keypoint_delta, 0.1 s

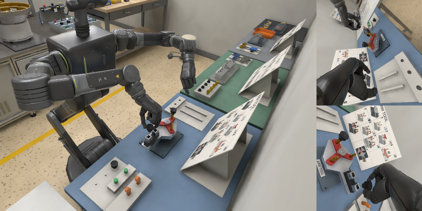R 11 590 590, -5 94 -34, 99 1 -14, 12, tips 15 27 124, 16 65 125, 6 45 63, -10 42 56, -22 42 51. L 210 609 903, 39 91 -15, 36 0 93, 29, tips 15 -16 125, 15 -77 125, 7 -43 74, -10 -40 66, -22 -39 59. Base. Camera 1613, 5 63 78, 100 -7 0

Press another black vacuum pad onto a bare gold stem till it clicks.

R544500532514501499490501502t501509497i501491497m500500500r500500500l501499500 L500500500502500505499500496t500500500i500500499m500499500r500501500l500500500 B500500500
